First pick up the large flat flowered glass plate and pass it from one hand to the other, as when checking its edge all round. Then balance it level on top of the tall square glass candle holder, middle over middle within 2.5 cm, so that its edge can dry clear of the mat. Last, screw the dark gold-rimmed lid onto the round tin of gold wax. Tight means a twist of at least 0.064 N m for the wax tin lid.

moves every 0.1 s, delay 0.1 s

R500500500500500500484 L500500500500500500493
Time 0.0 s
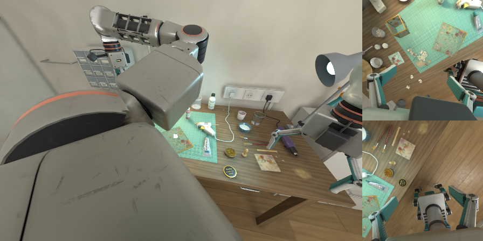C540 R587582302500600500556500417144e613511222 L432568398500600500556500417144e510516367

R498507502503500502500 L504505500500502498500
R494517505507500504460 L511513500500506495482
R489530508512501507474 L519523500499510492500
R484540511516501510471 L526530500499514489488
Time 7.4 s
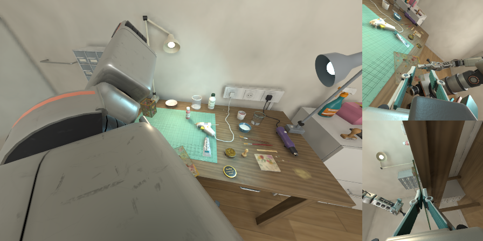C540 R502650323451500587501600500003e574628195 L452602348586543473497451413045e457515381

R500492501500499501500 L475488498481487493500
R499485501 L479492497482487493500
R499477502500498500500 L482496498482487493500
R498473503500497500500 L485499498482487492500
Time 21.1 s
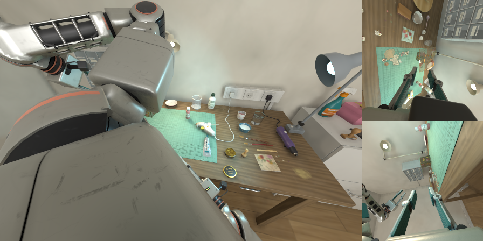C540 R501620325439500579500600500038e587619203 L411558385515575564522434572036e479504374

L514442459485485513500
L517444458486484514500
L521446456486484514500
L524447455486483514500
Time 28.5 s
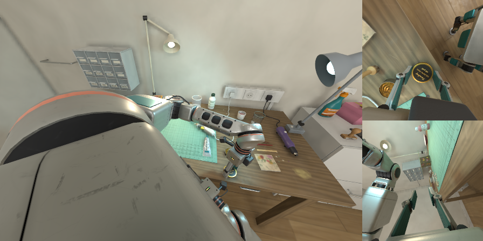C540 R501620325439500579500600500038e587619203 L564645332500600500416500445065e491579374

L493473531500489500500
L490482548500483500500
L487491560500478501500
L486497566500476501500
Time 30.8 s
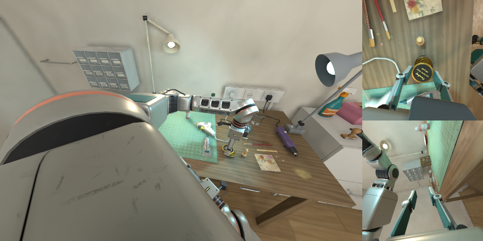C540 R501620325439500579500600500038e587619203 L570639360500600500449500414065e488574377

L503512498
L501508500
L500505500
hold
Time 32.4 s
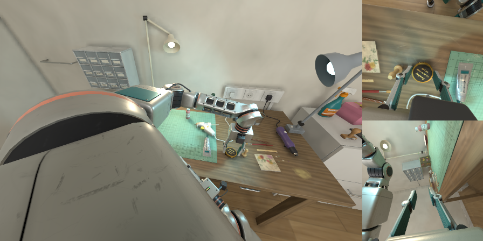C540 R501620325439500579500600500038e588619203 L573643359500600500407500536065e492566378

L499505500500565501500
L500505500500565501500
L500506500500565501500
L500507500500566500500
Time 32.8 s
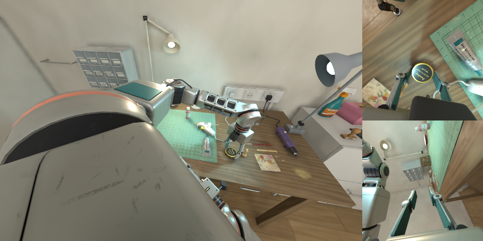C540 R501620325439500579500600500038e588619203 L573643359500600500456500590065e493561379

L500507499500566500500
L500508499500566500500
L500508499500564501500
L500508499500557501500
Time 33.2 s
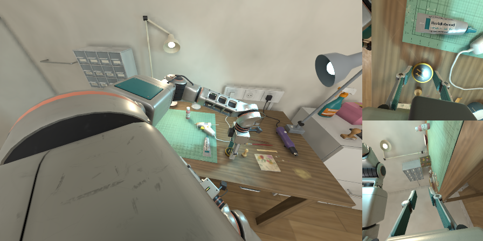C540 R501620325439500579500600500038e588619203 L573643359500600500529499596065e494557379

L499508499500547501500
L498508499500530500500
L498507500500516500500
hold
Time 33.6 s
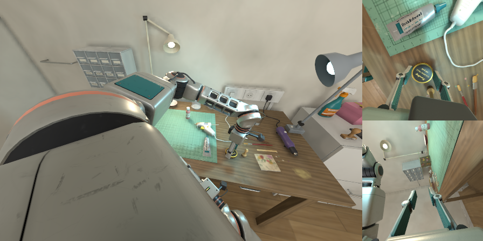C540 R501620325439500579500600500038e587619203 L574644359501600501570499571065e495554379

L498506500
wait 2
L499504500
L499503500
L500501500
L500500500499500501515
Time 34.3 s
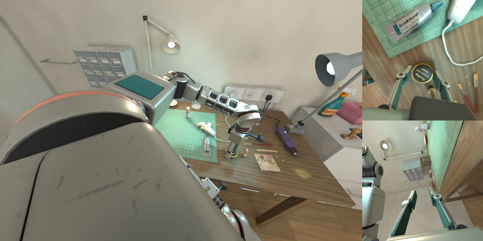C540 R501620325439500579500600500038e587619203 L574644359501600501573499569065e495554379

hold
hold
hold
L500498500
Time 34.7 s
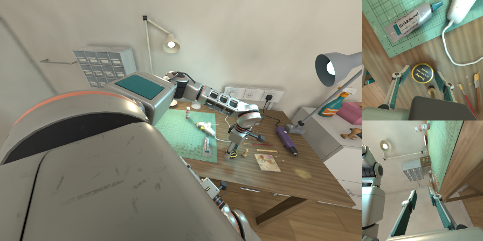C540 R501620325439500579500600500038e587619203 L573644359500600500573500569080e495554379

L500490500
L500479500
L500467500
L500460500
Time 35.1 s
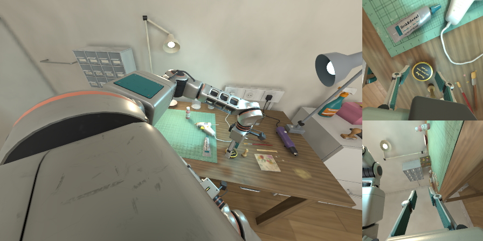C540 R501620325439500579500600500038e587619203 L574639359500600500573500569080e495552379

L500462500
L500469500
L499482499
L500491500
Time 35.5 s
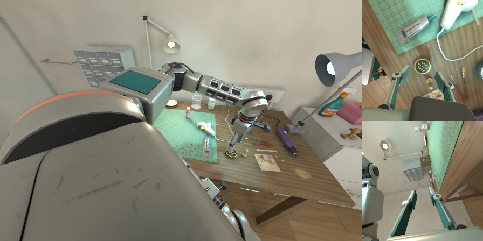C540 R501620325439500579500600500038e587619203 L574627359500600500573500569080e494545380

hold
hold
hold
hold
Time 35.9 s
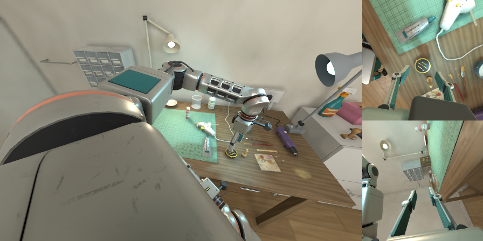C540 R501620325439500579500600500038e587619203 L573626359500600500573500569080e494544380

hold
hold
hold
hold
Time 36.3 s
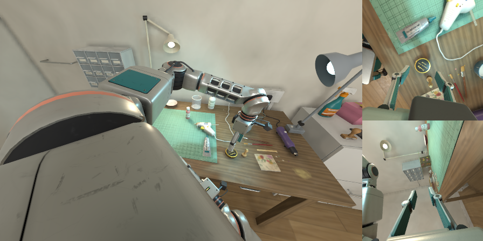C540 R501620325439500579500600500038e587619203 L574626359500600500573500569080e494544380

hold
hold
hold
hold
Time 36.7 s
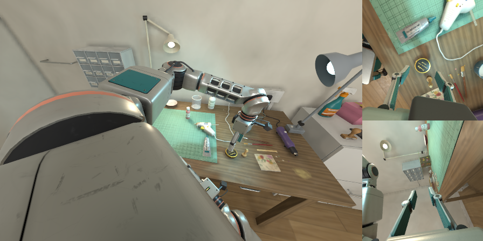C540 R501620325439500579500600500038e587619203 L574626359500600500573500569080e494544380

done
